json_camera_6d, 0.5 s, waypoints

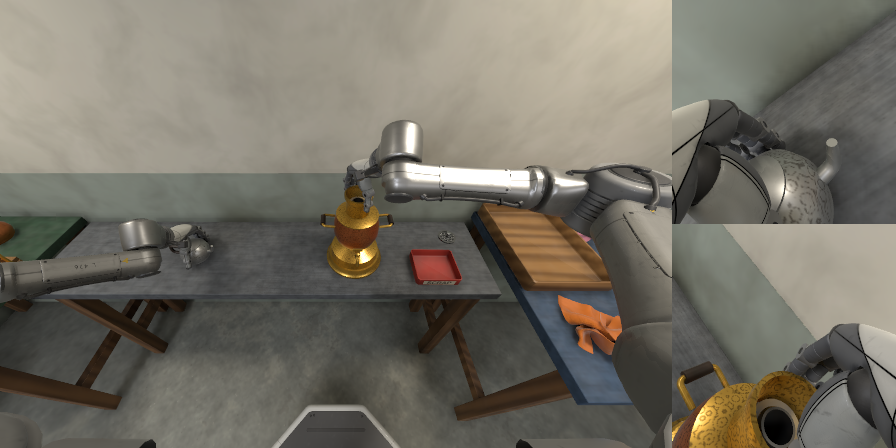R 61 -69 651, 0 69 72, -43 -65 63, 64, tips 12 10 134, 25 90 135, 6 90 135, -11 85 131. L -480 94 817, 0 70 72, 1 72 -70, 104, tips 9 10 133, 25 -112 134, 7 -113 136, -11 -113 131. Base. Head 0 46. Camera 684, 0 -69 -72
{"right": {"position": [0.061, -0.069, 0.651], "rotation": [-0.901, 0.310, -0.303, -0.434, -0.649, 0.625], "gripper": 0.064, "thumb": [0.012, 0.010, 0.134], "index": [0.025, 0.090, 0.135], "middle": [0.006, 0.090, 0.135], "ring": [-0.011, 0.085, 0.131]}, "left": {"position": [-0.480, 0.094, 0.817], "rotation": [1.000, -0.005, 0.006, 0.007, 0.718, -0.696], "gripper": 0.104, "thumb": [0.009, 0.010, 0.133], "index": [0.025, -0.112, 0.134], "middle": [0.007, -0.113, 0.136], "ring": [-0.011, -0.113, 0.131]}, "base": [0.000, 0.000, 0.000], "head": [0.000, 0.800]}

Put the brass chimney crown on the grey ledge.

{"right": {"position": [0.071, -0.105, 0.619], "rotation": [-0.901, 0.311, -0.303, -0.434, -0.649, 0.625], "gripper": 0.048, "thumb": [0.012, 0.027, 0.133], "index": [0.024, 0.079, 0.134], "middle": [0.006, 0.080, 0.134], "ring": [-0.011, 0.082, 0.131]}, "left": {"position": [-0.479, 0.052, 0.774], "rotation": [1.000, -0.005, 0.005, 0.007, 0.718, -0.696], "gripper": 0.104, "thumb": [0.009, 0.010, 0.133], "index": [0.025, -0.113, 0.136], "middle": [0.007, -0.113, 0.136], "ring": [-0.011, -0.113, 0.131]}, "base": [0.000, 0.000, 0.000], "head": [0.000, 0.800]}
